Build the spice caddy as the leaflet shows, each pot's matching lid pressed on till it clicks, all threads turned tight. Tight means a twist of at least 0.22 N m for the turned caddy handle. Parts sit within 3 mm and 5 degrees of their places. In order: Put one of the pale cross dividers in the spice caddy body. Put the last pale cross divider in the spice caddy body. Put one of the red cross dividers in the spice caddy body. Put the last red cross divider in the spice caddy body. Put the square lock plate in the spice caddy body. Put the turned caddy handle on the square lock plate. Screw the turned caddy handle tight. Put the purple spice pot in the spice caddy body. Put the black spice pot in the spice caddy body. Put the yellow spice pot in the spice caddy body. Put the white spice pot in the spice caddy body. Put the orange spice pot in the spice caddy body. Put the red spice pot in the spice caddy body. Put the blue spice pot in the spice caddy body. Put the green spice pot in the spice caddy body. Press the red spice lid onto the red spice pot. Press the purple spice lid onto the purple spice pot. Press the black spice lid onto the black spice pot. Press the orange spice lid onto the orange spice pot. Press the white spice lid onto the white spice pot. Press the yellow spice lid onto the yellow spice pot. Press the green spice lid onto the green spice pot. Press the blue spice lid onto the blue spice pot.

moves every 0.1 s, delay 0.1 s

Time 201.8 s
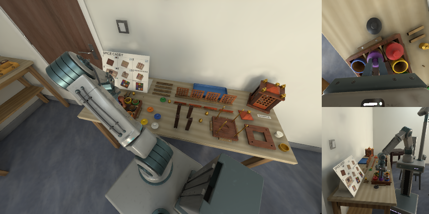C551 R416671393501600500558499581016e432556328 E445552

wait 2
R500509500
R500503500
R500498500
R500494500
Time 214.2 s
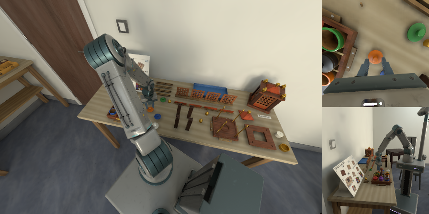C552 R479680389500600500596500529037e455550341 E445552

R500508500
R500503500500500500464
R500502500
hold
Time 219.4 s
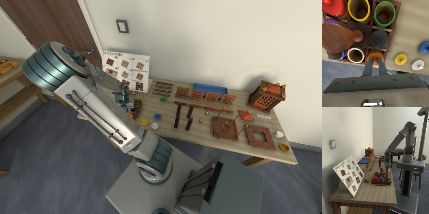C552 R443670369500600500600500503016e437544314 E445552

hold
hold
hold
R500500500
R500495500
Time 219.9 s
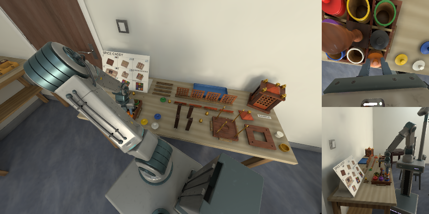C552 R443671369500600499600500503030e437544314 E445552

R501488500
R505475498
R511467496499500500500
R524468491498500500500
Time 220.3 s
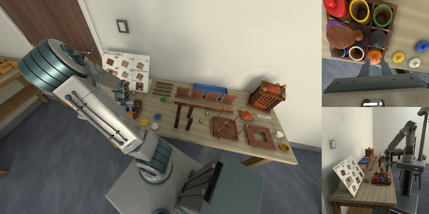C552 R445664369500600499600500503030e440541311 E445552

R537476487498500500500
R545490484497500500500e524485497
R548503483497500500506
R548512483497500499500
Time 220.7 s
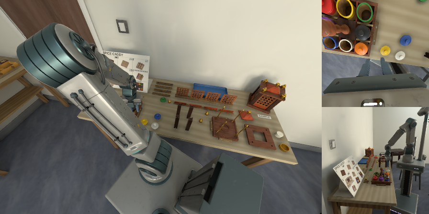C552 R460657363500600496600500503031e450533307 E445552

R548515483497500499500
R547518484497500499500
R544523485497500500500
R536528487
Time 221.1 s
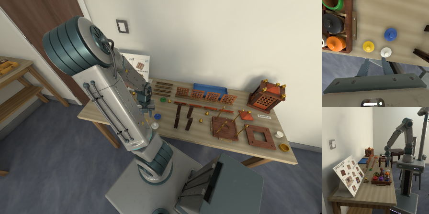C552 R479663356500600492600500503036e457532314 E445552

R528530490498500499500
R516525494
R507517497
R501508499
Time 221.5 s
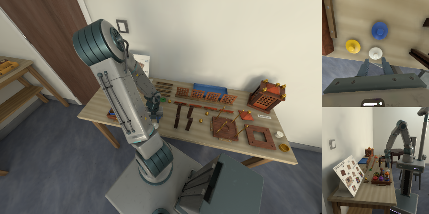C552 R489674352501599489600500503036e461537327 E445552

hold
hold
hold
R500509501e499507510
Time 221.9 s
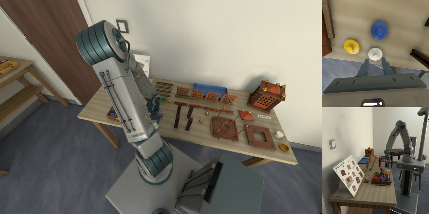C552 R489676352501599489600499503036e462538330 E445552

R500518501e501512519
R500520501e503513520
R500515500e504509514
R500508499e503505508
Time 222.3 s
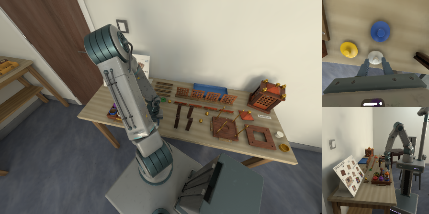C552 R489682353501599489600499503036e462542335 E445552

R500503500500500501464e502502504
R500501501
R501501500
hold
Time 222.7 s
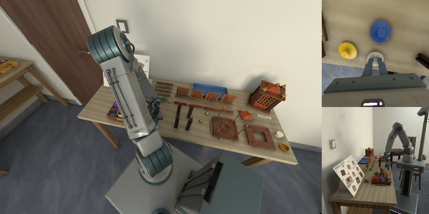C552 R489683353500599489600500503017e463543338 E445552

hold
R500501500
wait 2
R500495500
R499487500
R494474502
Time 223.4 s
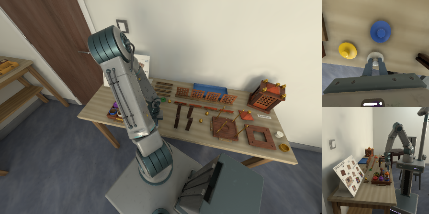C552 R489683353500599489600500503016e463543337 E445552

R487464504500501500500
R476461507500503500500
R467463510500504499500
R459469514500505499500
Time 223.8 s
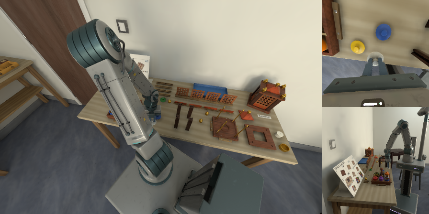C552 R484670354500599490600500501016e459536323 E445552

R453476515500506500500e480498473
R450482516500506501500e479503481
R449486517500506501500
R449490517500506500500
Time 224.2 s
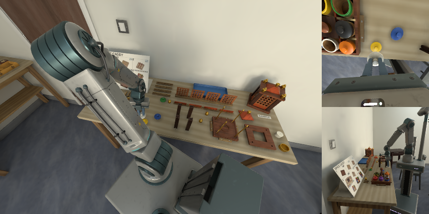C552 R466659361500599490600500493016e451534311 E445552

R448492517500507500500
R448496517500507501500
R449500517500506501500
R454508515500505501500e474521504
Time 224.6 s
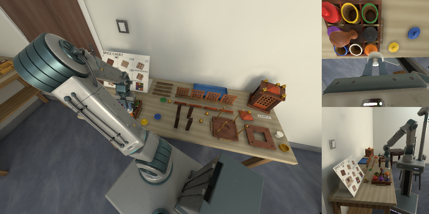C552 R445656368499599490599499484016e442539308 E445552

R461515512500505500500
R476518507
R490515504
R499509502
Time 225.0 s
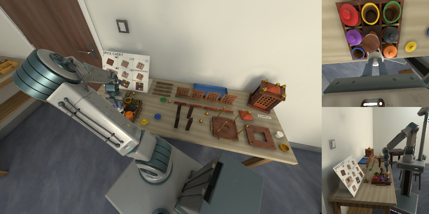C552 R429660373498599490597499477016e432547310 E445552

hold
hold
hold
R500507500
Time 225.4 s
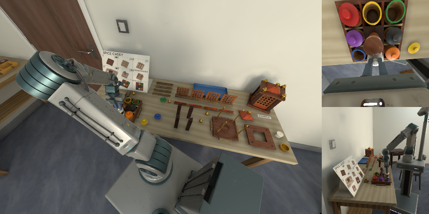C552 R428663373498599490597500478016e431548311 E445552

R500515500500500501500
R500517500
R500513500
R500509500
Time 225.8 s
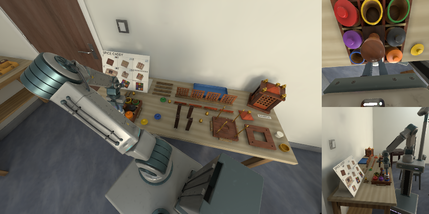C552 R428668373497599490597501478016e430550313 E445552

R500508500
R500508500
R500512499498500500500
R500515498
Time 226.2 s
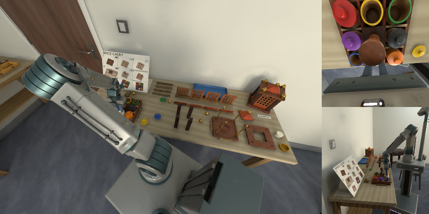C552 R428670374497600492597501478016e429551314 E445552

R500518498
R500519498
R499501502500500500500
hold
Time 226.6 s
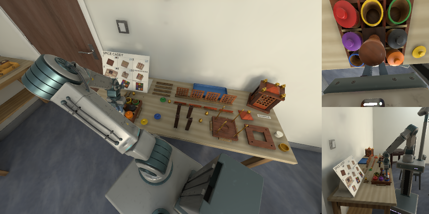C551 R428670375498600494597501478017e429552315 E445552

hold
hold
hold
hold
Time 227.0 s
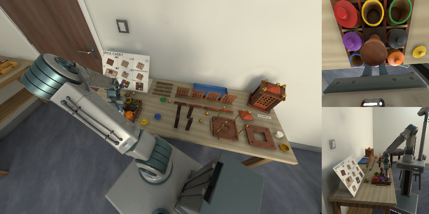C552 R428670374498600493597501478016e429551314 E445552

R500500500499500500500
R501500499497500500500
R501500497496500500500
R501499498496500500500
R501499499
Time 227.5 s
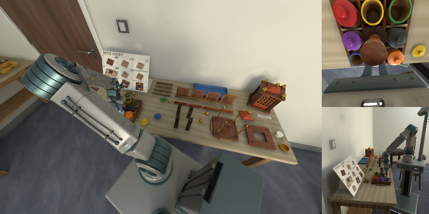C552 R428670374498600491597500478016e430551314 E445552

R501499500
hold
hold
hold
